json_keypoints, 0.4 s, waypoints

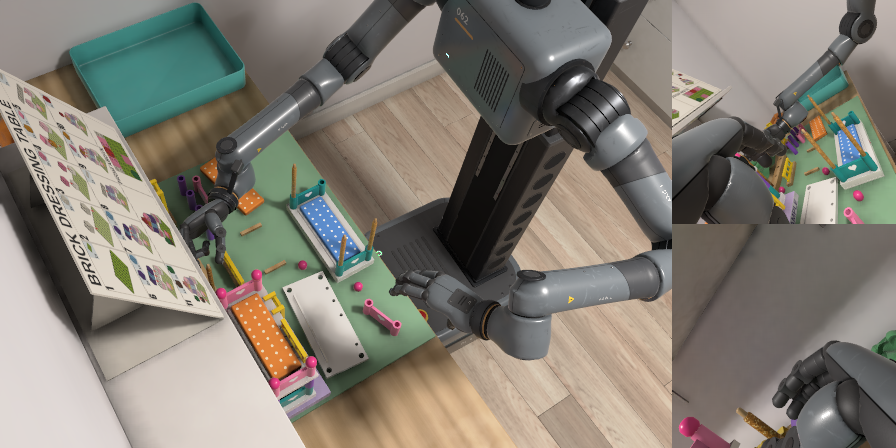R 703 1 156, 21 98 -1, 98 -21 1, 29, tips 16 24 124, 26 70 125, 6 69 125, -13 41 67. L 396 308 247, 13 -32 -94, -36 87 -35, 96, tips 17 13 122, 29 -106 123, 6 -107 125, -18 -107 121. Base. Camera 859 647 1415, -29 -41 -86, -87 49 6
{"right": {"points": [677.3, -115.9, 157.2, 678.8, 6.6, 155.6, 726.3, -3.6, 156.1], "thumb": [16.4, 24.3, 124.0], "index": [25.6, 69.6, 124.7], "middle": [5.6, 69.2, 124.9], "ring": [-13.1, 40.6, 66.6]}, "left": {"points": [379.8, 346.4, 360.0, 374.8, 358.4, 227.3, 416.5, 257.9, 267.4], "thumb": [16.9, 12.7, 122.0], "index": [29.1, -106.0, 123.5], "middle": [5.6, -106.9, 124.6], "ring": [-18.0, -107.0, 121.0]}, "base": [0.0, 0.0, 0.000]}

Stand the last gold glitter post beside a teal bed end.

{"right": {"points": [683.0, -93.1, 158.9, 684.6, 29.3, 157.2, 732.0, 19.1, 157.7], "thumb": [16.5, 24.2, 124.0], "index": [25.5, 69.2, 125.4], "ring": [-13.3, 40.6, 66.7]}, "left": {"points": [379.7, 346.2, 360.0, 374.7, 358.2, 227.4, 416.4, 257.7, 267.4]}}
